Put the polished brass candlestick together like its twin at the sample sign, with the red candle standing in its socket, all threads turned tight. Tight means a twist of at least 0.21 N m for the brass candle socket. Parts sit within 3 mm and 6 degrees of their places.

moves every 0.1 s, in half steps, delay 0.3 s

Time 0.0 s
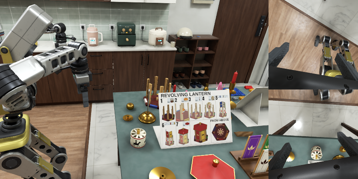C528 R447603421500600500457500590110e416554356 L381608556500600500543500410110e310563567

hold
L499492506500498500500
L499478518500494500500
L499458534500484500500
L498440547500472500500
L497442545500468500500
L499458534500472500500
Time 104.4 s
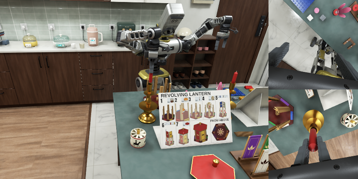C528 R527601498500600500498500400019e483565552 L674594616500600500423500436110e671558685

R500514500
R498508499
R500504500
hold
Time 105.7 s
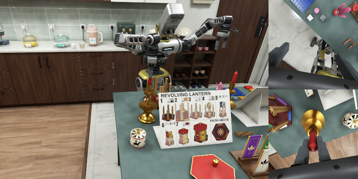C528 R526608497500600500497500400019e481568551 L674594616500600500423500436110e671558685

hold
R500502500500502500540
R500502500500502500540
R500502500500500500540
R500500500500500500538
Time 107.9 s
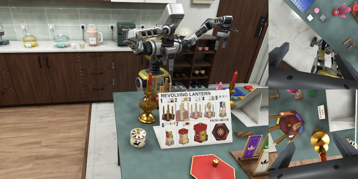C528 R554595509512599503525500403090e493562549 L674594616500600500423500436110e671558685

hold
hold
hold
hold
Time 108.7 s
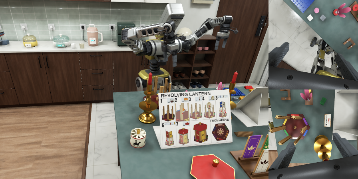C528 R557593515517598507536500407090e491561550 L674594616500600500423500436110e671558685

hold
hold
hold
hold
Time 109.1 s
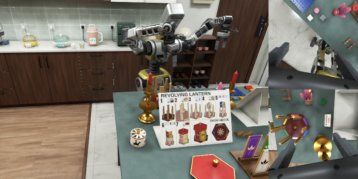C528 R557593515517598507536500407090e491561550 L674594616500600500423500436110e671558685

done
